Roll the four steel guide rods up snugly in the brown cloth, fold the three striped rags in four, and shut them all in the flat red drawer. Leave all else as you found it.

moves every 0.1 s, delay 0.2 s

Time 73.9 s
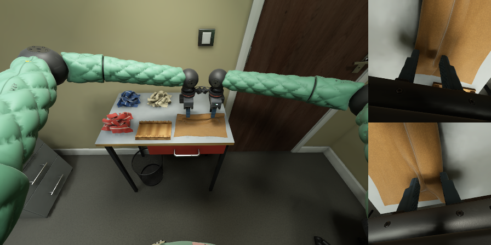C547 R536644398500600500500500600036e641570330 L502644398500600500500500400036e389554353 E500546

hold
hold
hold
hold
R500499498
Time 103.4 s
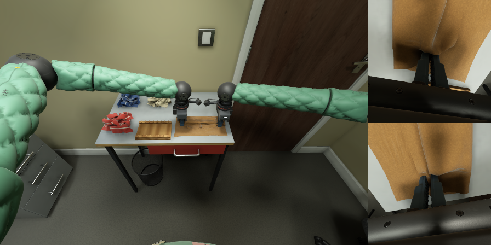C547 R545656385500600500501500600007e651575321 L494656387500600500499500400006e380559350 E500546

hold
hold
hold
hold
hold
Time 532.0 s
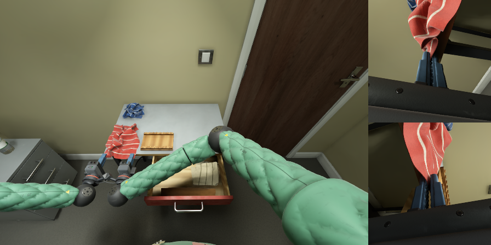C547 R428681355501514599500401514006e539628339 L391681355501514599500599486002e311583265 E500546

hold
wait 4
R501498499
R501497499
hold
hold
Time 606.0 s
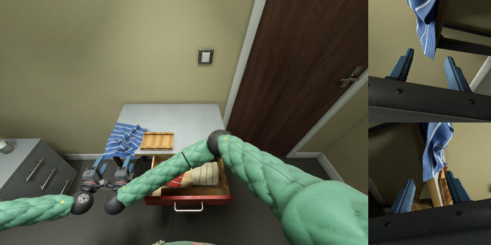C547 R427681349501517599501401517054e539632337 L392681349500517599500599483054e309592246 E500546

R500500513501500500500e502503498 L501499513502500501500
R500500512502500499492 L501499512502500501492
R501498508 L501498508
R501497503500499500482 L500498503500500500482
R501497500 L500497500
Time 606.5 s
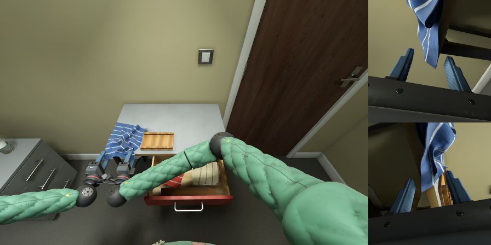C547 R427682356501514599500401514054e541633336 L392682356500514599500599486054e310595249 E500546

R501497499500500500490 L501496499500500500490
R501497498 L501496498
R500497498500500501492 L501497498500500500494
R500497498 L501498498
R501497498500500500495 L501498498500500500493
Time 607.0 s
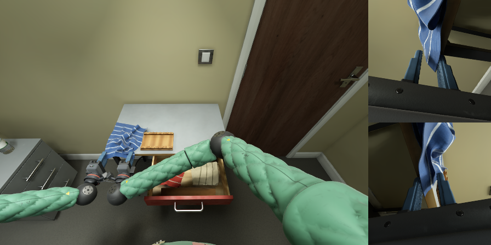C547 R427681356501514599500401514018e541633336 L392681356500514599500599486020e310594248 E500546

R501497497 L501497497
R501498497 L501497497
hold
R501499499501500500495 L501498499500500500495
hold
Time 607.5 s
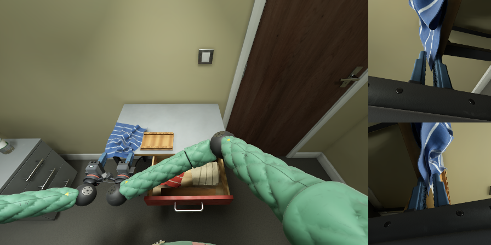C547 R427681355500515599500401515013e541633336 L392681356500514599500599486013e310593248 E500546

R501498499500500500500 L501499499
hold
hold
R501499499500500500495 L501498499500500500494
L501498498
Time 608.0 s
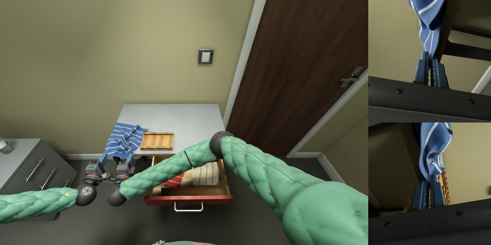C547 R427681355500514599500401514005e541633336 L392681356500514599500599486006e310594248 E500546

hold
hold
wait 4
L501499500
hold
hold
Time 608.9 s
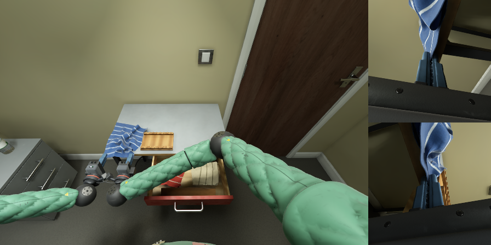C547 R427681355500514599500401514002e541633336 L392681355500515599500599485002e310594248 E500546

hold
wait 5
R501493499498500500500 L501493499499500501500
R501487499496500500500 L501487499497500501500
R501483499495500501500 L501483499496500500500
R501482499495500501500 L501482500495500500500
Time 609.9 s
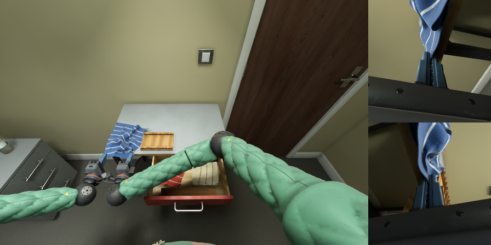C547 R427678355501517599500401517002e542632337 L392678355500517599499599483002e309591247 E500546

R503472503493500500500e505488509 L498472503493500500500
R506461507491500500500e510482513 L494461507490501500500
R507456510489500500500e513482513 L492456509488501500500
R508455510488500500500e513484511 L492454509488500500500
R508456510489500500500e511485510 L493456509489500500500
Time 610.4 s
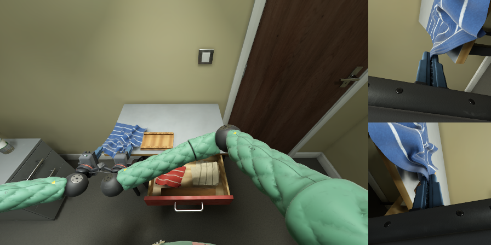C547 R429663358500532595500405532002e548625342 L390663358501532595499595468002e305576243 E500546

R509459510490500500500e510486509 L493459510490500500500
R509459511490500500500e509486508 L492458511490500500500
R509460511490501500500e509487507 L493459511490500500500
R509460511491501501500e507487507 L493460511490500500500
R510461510491500500500e506487507 L494461510490500500500
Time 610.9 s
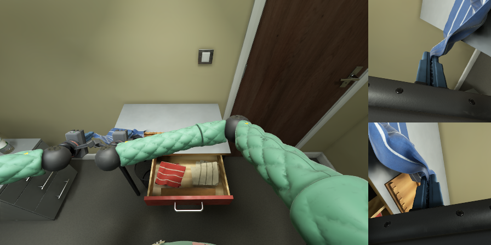C547 R433641364500550586500414550002e555618347 L385641364500549587500587451002e303561237 E500546

R513462511491500500500e508487507 L498462510490500500500
R515465511492500500500 L503465510491500500500
R515468511493500500500 L506468510492500500500
R515468510492500500500 L506468511492500500500
R515468510492500500500 L507468511493500500500
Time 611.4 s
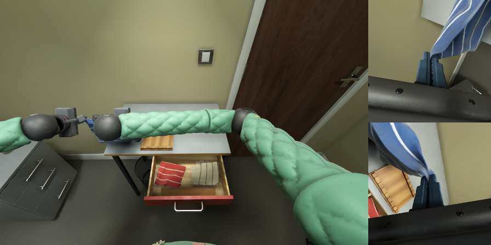C547 R439622370500563577500423563002e561611350 L384622370500563577499577437002e303557236 E500546

R517469510493500500500 L509469510493500500500
R527476508494501500500 L520477508493500500500
R537486506494501500500e533485504 L534486506494500501500
R543491506494500500500e544470507 L541491505494499501500
R543491505495500500500e546459508 L541491505495499500500
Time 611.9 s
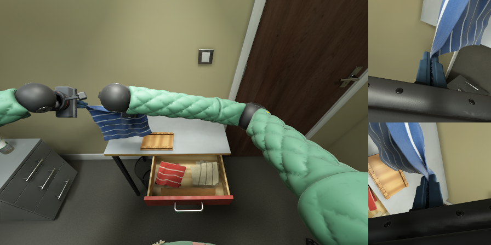C547 R452609375500573569500431573002e572605352 L393610375501573569499569427002e305564249 E500546

R542491504494500500500e547456506 L541491504495500500500e514522548
R542491503494500500500e546454503 L541491503495500500500e517520549
R544493501495500500500e548462497 L544494501495500500500
R547497499496500500500e548479490 L546497499496500500500
R548499498496500500500 L548499498497500500500
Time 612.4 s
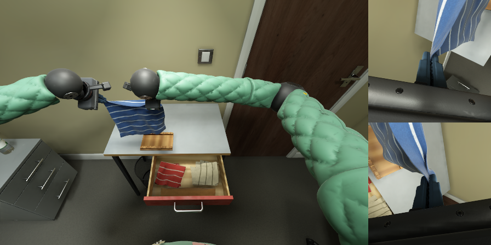C547 R474606377500579562500438579002e598582353 L414606377500579561500561421002e311575273 E500546

R548499498497500500500 L548499498497500500500
R547499497497500500500 L547499498497500500500
R547499497497501500500 L547499497497500501500
R546499497497501500500 L547498497497500501500
R546498498497500500500 L546498498497500500500
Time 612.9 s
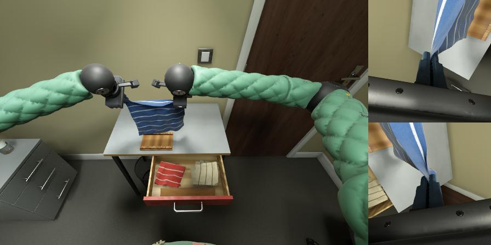C547 R499606376500582557501443582002e623580342 L439606376500582557499557418002e326585298 E500546

R547498498497500500500e544494472 L547499498e538511542
R546499497497500500500 L547499497498500500500
R543500495 L543500495498500500500
R541502494498500500500 L540503494498500500500
R539503493498500500500 L539502493498500500500
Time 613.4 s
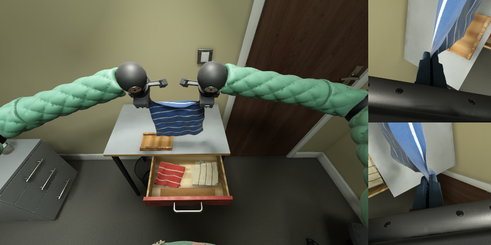C547 R522606375500585553501447585002e645578327 L463607375500585553499553415002e345592319 E500546

R538503493498500500500 L539502493498500500500
R538502493 L538503493498500500500
R537502494498500499500 L536503493e532498524
R526504494e518505476 L527503494e520489519
R515504495 L516504495e511490511
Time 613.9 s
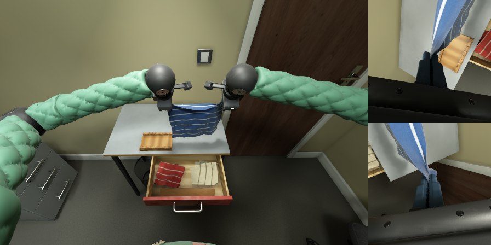C547 R543608372500586550500450586002e662576309 L483609372500586551499551414002e363595334 E500546

R509504496 L509505496e508499506
R508503497 L507504496e509504504
R506502497 L505503497e507504503
hold
hold
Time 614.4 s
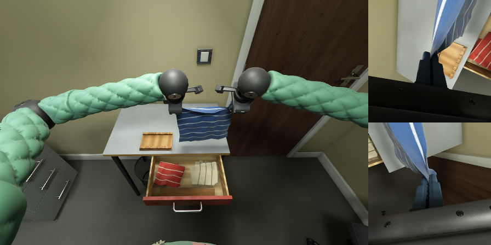C547 R549611370500587550500450587002e667577302 L490611371500586551499551414002e368593338 E500546

L499498499
hold
hold
R498499499 L498498499
R497498499 L497498499
